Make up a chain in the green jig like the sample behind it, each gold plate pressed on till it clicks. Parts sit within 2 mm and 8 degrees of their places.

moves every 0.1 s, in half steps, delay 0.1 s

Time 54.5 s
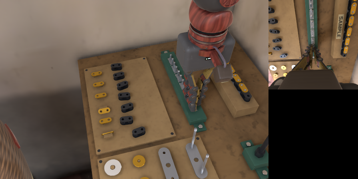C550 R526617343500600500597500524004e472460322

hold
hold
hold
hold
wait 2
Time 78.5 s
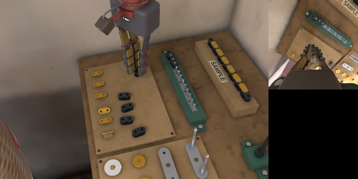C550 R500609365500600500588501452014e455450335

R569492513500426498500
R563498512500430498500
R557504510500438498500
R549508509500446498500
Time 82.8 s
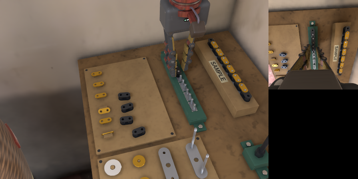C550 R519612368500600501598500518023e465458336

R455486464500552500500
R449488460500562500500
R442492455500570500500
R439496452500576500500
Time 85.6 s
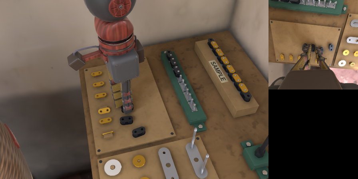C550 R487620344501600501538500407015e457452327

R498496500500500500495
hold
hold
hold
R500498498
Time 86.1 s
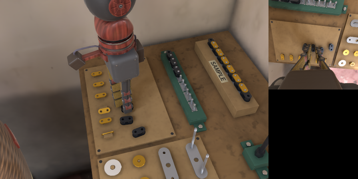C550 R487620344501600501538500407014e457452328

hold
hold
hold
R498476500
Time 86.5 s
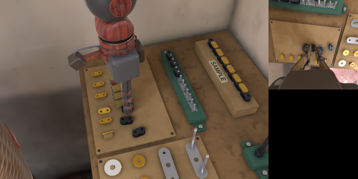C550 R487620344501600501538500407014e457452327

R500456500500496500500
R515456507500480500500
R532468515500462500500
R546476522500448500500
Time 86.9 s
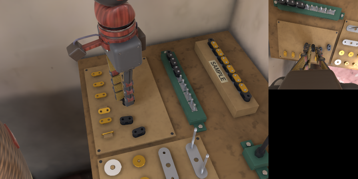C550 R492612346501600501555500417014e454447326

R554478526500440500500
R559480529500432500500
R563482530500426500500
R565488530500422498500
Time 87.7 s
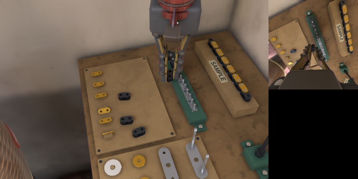C550 R518609359500600500600500506014e463454330

R539508521502452498500
R522512511500472498500
R506514501
R498508500
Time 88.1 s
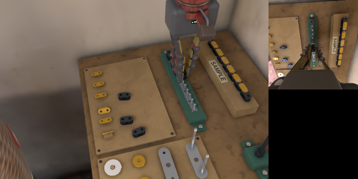C550 R522612361500600500597499523014e466458332

R496500499500500500500
hold
hold
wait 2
R498498498
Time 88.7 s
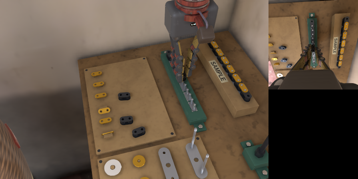C550 R522612362500600500597500523014e467458332

R498500498
R498504498
R498504500
R498502500
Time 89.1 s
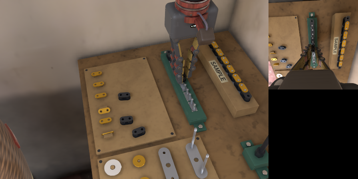C550 R522614361500600500597500523014e467459332

hold
hold
R498504500
R498510500
R498512498
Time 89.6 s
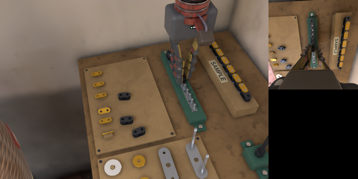C550 R522615361500600500597500523014e468460333

R498508498500500500510
R498504500500500500509
hold
hold
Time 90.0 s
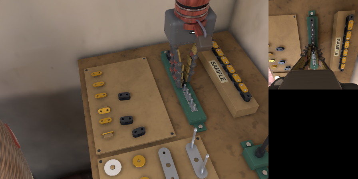C550 R522617362500600500597500523017e469462333

hold
hold
R498494498
R498478498
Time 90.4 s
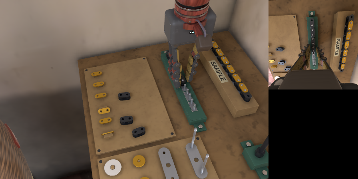C550 R522617361500600500597500523024e468461333

R497462497500502500500
R484464497500520500500
R469478493500540500500
R457490491500554500500
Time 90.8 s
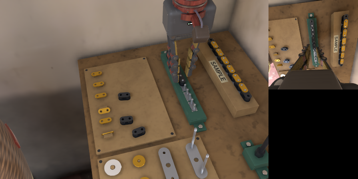C550 R518611360501600500600499503024e464456332

R454490488500562500500
R448492487500568500500
R444494486500574500500
R437498486500582500500
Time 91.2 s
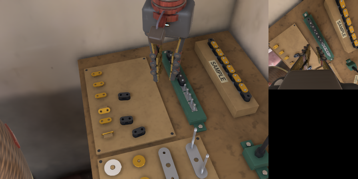C550 R508610358501600500591499459024e459451330

R436500484500586500500
R438504485502584500500
R442506485502578502500
R448510487500572502500
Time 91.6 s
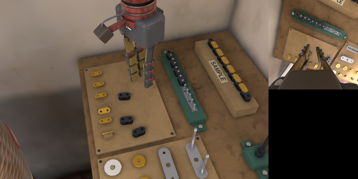C550 R495611355501600501551500414024e454448330

R454510488500566502500
R457512489500558500500
R463512490500548500500
R477514493502528500500
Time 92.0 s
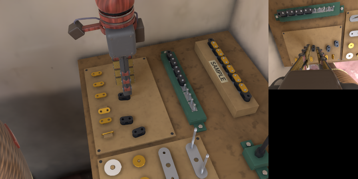C550 R485615353501600500506500400023e451448331

R493514496
R500510498
hold
hold
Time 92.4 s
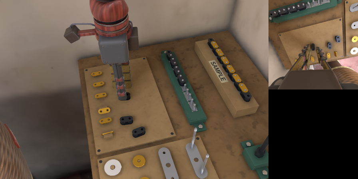C550 R485617353501600501505501400024e453450332

hold
R498504500
R498514500
R500516498
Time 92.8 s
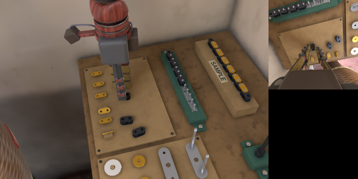C550 R485619353501600501505501400024e454451332

R500510498500498500500
R498504498
R498500498500500500487
hold
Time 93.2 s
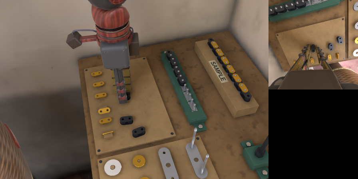C550 R485620353501600501506501400024e455453333

R498498500
R498498500
hold
hold
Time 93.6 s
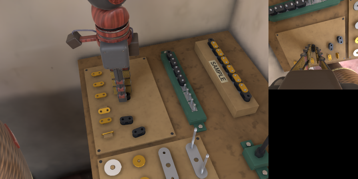C550 R485621353501600501506501400015e455453333

hold
R498496498500500500496
R498496498500500500505
hold
R500498498
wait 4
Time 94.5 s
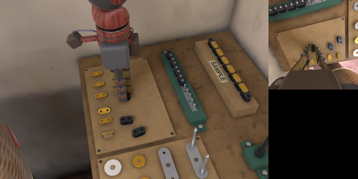C550 R485621353501600500506500400014e455453333

R498476500
R500456498500496500500
R515456499500480500500
R529470498500460500500
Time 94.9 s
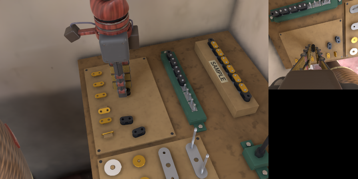C550 R486614353501600501512500401014e452448331

R543478501500448500500
R547482500500440500500
R553482499500432500500
R558482498498424500500
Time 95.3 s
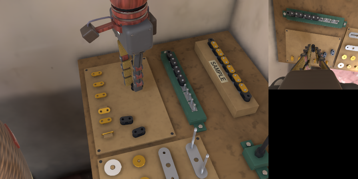C550 R498610353500600501560500420014e454448328

R562484499498418498500
R564488499500416498500
R563492501500418500500
R559496501500422500500
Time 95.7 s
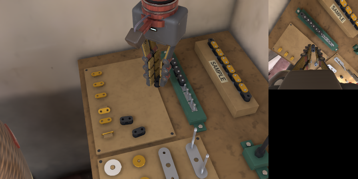C550 R512608353500600500595500469014e460451327

R555502502500428498500
R547506500500434498500
R541506499500442498500
R535506499500452498500
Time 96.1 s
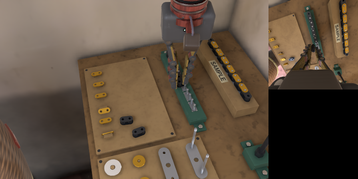C550 R522610354500600500599500515014e465455327

R520510500500472498500
R506512499
R496508499
R496500499500500500500
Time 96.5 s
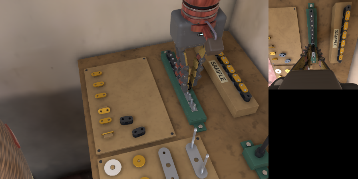C550 R524613354501600500597499523014e468458328

hold
hold
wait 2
R498498502
hold
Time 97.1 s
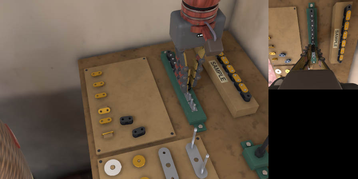C550 R524613354500600500597500524014e468458328

hold
hold
R500498498
R500500498
R498502500
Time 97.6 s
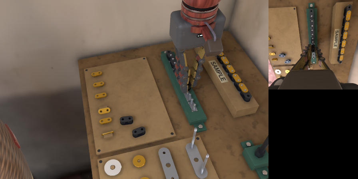C550 R524613354500600500597500524014e468459328

R498504500
hold
hold
hold
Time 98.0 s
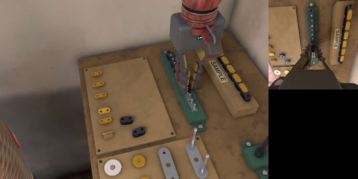C550 R524614354500600500597500524014e468459328

R498504500
R498512500
R498514500
R498508500500500500510
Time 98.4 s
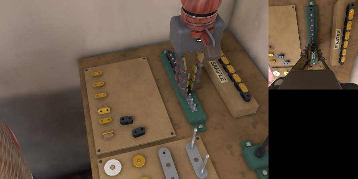C550 R524617354500600500597500524014e469461329

R498502500500500500509
hold
hold
hold
